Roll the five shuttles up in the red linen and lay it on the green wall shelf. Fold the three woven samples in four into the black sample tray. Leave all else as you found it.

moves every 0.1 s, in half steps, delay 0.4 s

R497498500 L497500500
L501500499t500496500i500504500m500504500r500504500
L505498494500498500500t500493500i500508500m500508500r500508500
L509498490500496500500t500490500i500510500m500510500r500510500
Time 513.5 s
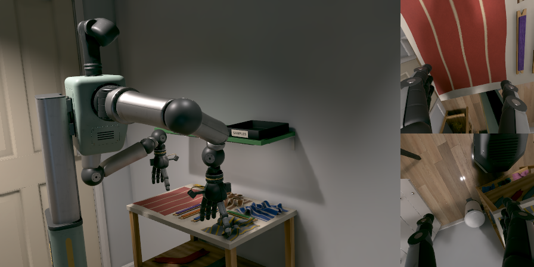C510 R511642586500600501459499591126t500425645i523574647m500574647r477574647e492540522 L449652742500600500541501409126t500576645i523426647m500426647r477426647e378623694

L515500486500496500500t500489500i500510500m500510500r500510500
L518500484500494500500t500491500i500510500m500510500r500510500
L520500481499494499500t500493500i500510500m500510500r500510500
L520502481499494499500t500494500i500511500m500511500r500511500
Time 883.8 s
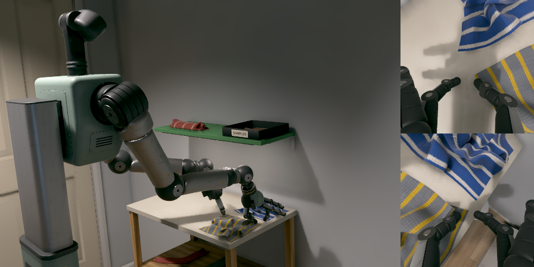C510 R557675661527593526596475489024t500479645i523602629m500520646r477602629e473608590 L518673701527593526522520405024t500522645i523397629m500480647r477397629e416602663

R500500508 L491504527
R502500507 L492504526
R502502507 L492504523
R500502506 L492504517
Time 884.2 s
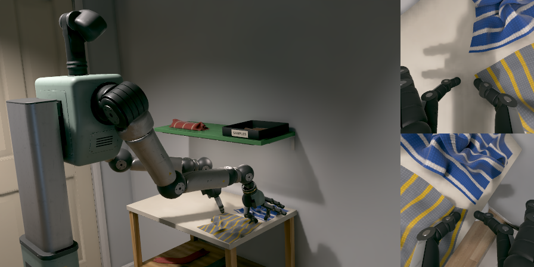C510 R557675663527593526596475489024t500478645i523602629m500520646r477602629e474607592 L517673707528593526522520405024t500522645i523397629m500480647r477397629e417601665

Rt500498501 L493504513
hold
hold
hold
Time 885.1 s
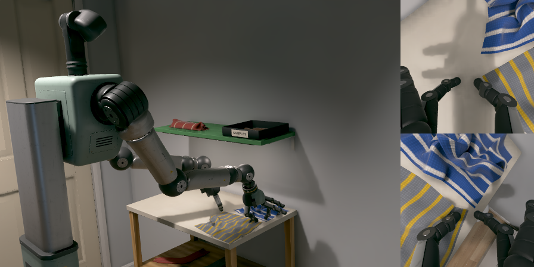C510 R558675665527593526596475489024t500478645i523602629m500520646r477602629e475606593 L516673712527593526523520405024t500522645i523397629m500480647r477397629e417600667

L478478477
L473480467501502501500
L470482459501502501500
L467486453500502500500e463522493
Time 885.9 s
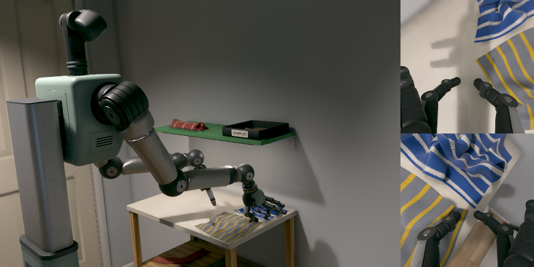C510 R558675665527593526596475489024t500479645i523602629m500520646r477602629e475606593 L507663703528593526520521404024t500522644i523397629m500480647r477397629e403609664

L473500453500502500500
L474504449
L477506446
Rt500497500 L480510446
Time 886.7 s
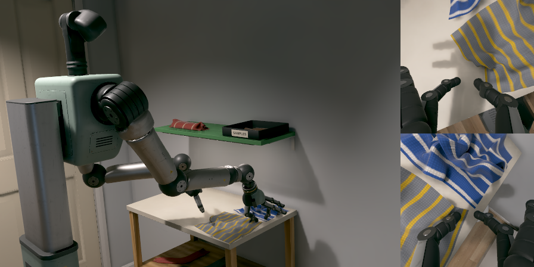C510 R558675665527593526596475489024t500479645i523602629m500520646r477602629e475606593 L495663680528593526518521404024t500522644i523397629m500480647r477397629e389615661

L501530487
L501526493
L501518496
L500508497
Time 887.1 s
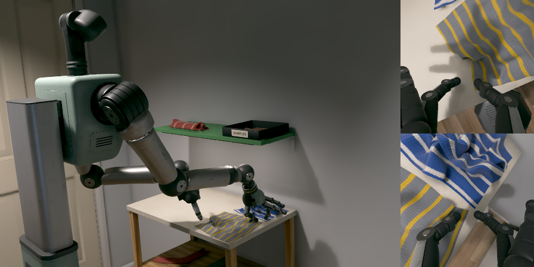C510 R558675665527593526596475489024t500478644i523602629m500520646r477602629e475606593 L494669673527593526518521404024t500522644i523397629m500480647r477397629e388616660

hold
hold
Lt500500501
Rt500497502
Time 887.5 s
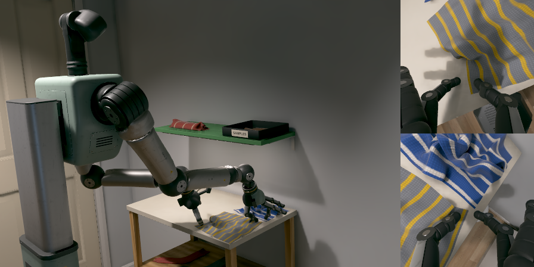C510 R558675665527593526596475489024t500478645i523602629m500520646r477602629e475606593 L494673672527593526518521404024t500522644i523397629m500480647r477397629e388616660

L500500500
L500504500
hold
Lt500501500
R500502500 L494502503
L489502503t500502500
R500502500 L486502503
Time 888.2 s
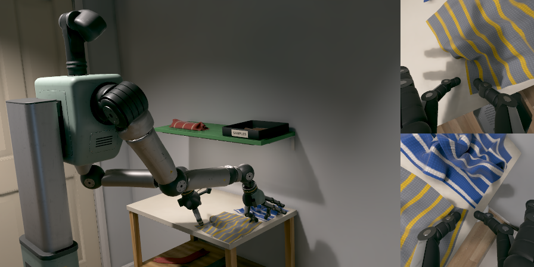C510 R558675665527593526596475489024t500479645i523602629m500520646r477602629e475606593 L494673672528593525518521404023t500521645i523397629m500480647r477397629e388616659

R500502500 L483502503
R501502501t500496500 L480502504t500502501
L479502505
R501502501t500497500 L478502506501500501500
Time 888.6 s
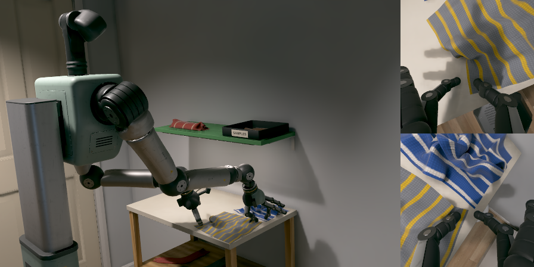C510 R558675665527593526596475489024t500478645i523602629m500520646r477602629e476606593 L493673672528593525518521404024t500521644i523397629m500480647r477397629e387616660

L478504506
R500502500 L479504505
R501502501 L476504505
L476504505
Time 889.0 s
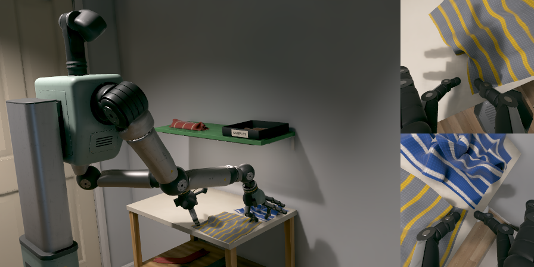C510 R558675665527593526596475489025t500477645i523602629m500520646r477602629e476605593 L489673673528593526518521404025t500522645i523397629m500480647r477397629e383617660

Rt500499501 L478504506
R500502500 L478504506
R501502501 L476504505
Rt500499501 L479504505
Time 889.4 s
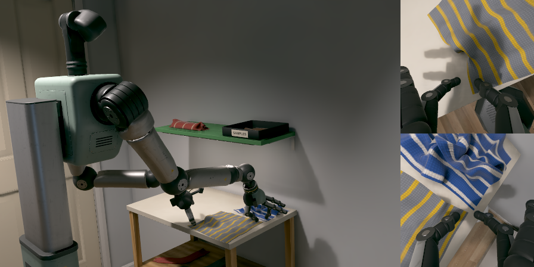C510 R559675666527593526596475489026t500477645i523602629m500520646r477602629e477605594 L485673674528593526518521404025t500522645i523397629m500480647r477397629e379617661

L483504503
R501502499t500500501 L486504503
L490504502t500501501
L492504500
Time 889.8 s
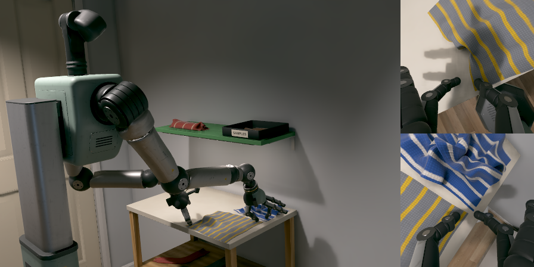C510 R559675666527593526596475489025t500477645i523602629m500520646r477602629e477604594 L481673675528593526518521404025t500522645i523397629m500480647r477397629e375617661

hold
hold
Lt500501500
R501500499t500498500m500501500 L496502502t500503500m500499500
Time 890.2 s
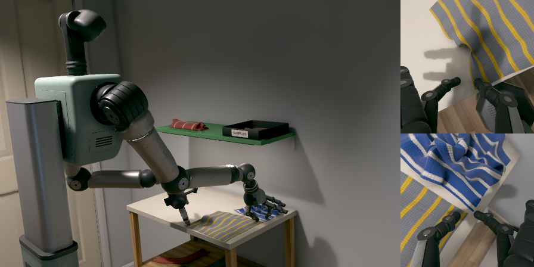C510 R559675666527593526596475489025t500478645i523602629m500520646r477602629e477604594 L480673676528593526518521404025t500522645i523397629m500480647r477397629e373618661

R501490501t500494499m500505500 L499492504t500507500m500495500
R503480503t500489499m500508500 L502480504t500511500m500492500
R503478500497496500500t500488499m500511500 L506476505500508503500t500512500m500489500
R498484496494488500500m500509500 L507482507499516507500m500491500
R491490492492482500500t500496500 L510488507499520510500t500504500
R487494488489480503500 L514488508499524510500
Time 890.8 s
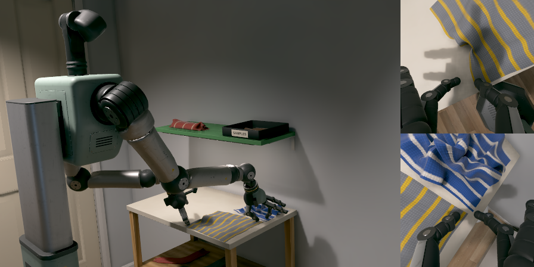C510 R559674667527593526596476489030t500475645i523602629m500523646r477602629e477604595 L480672676527593526518521404030t500525645i523397629m500477647r477397629e374618661

R482496484489478503500 L516488509498526511500
R479494481489478503500 L516488509498526511500
R472496477489478503500 L514490508499524510500
R469496474489478503500 L514492508499524510500
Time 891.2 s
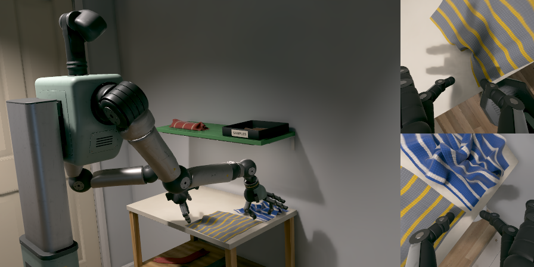C510 R559671666523594524597476500049t500466645i523602629m500532646r477602629e479604593 L482668678525594522504521402049t500534645i523397629m500468647r477397629e378618657

R468498473489478503500 L514494508499526513500
R469498474489478503500 L517492508499526513500
R469500474487478505500 L516494509499524510500
R471498476487478505500 L516496509499526510500
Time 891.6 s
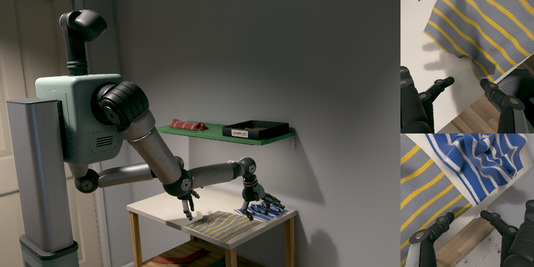C510 R554670662517597519596479518050t500466645i523602629m500533646r477602629e478607589 L485667680521597516484519403050t500534645i523397629m500467647r477397629e386617653

R472498477489478503500 L516496509498526511500
R475498480489478503500 L516496509498524511500
R475500480492478506500 L516498509496524510500
R477502481493478510500 L517500511493526507500
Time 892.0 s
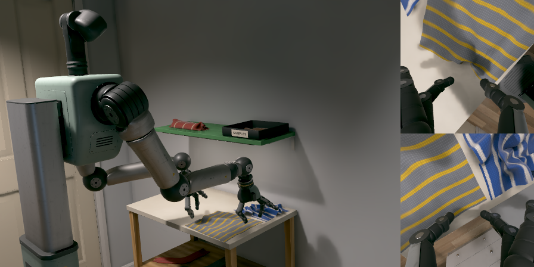C510 R547670656512598513592484536050t500466645i523602629m500533646r477602629e477609585 L489666682514598511463516408050t500534645i523397629m500467647r477397629e395615653

R478504482493478510500 L516500512492526506500
R481504485493478510500 L515500511489524506500
R484504485495482509500 L513500509490520505500
R484504488496484507500 L513500507492518503500
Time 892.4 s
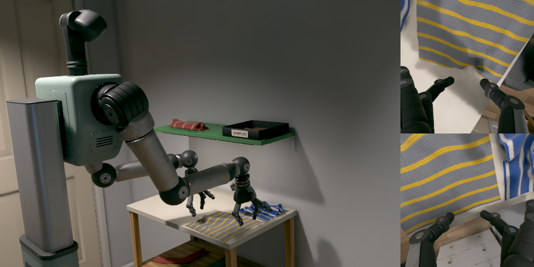C510 R542670651506600508585491552050t500466645i523602629m500533646r477602629e476610583 L493666684508599506445510417050t500534645i523397629m500467647r477397629e404611654

R487502491497488506500 L509500505494512503500
R493500493499492504500 L506498503497508503500
R496500496 L499498501499504501500
L497498500
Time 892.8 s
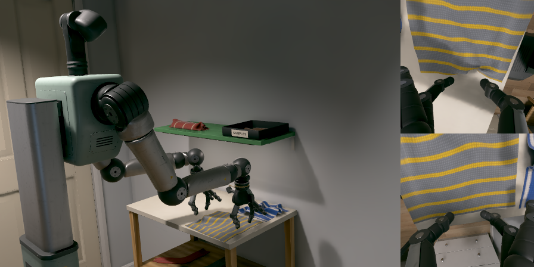C510 R538672648498600504576499565050t500466645i523602629m500533646r477602629e475611583 L497666686504600498431501427050t500534645i523397629m500467647r477397629e412607655

R497498500
hold
hold
hold
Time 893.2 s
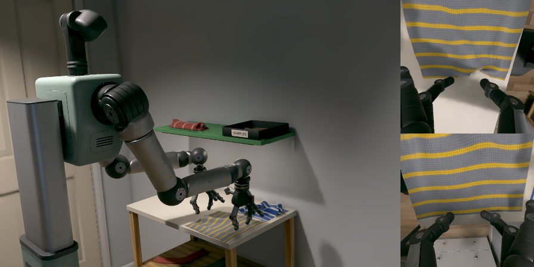C510 R537672647495600503573502569050t500466645i523602629m500533646r477602629e474611583 L498666687502600495427498431050t500534645i523397629m500467647r477397629e414605656

L499500499t500504500m500497500
L499502499500496500500t500507500m500493500
R499500499 L500506497501494499500t500510500m500490500
R499502499 L500508494501494499500t500510500m500490500
L498510493500492500500t500508500
R497500500 L500510494500492500500
